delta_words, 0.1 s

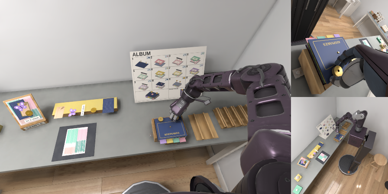R 157 644 343, 0 100 1, -80 0 -60, 26, tips 13 20 104, 20 59 105, 6 59 105, -8 34 55, -18 32 50. Base. Camera 1575, 0 81 59, 100 0 0

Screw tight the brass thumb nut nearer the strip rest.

R left 2 tipnear 1 ccw 23 close 8t500503500i500497500m500496500r500500500l500500501 B500500500
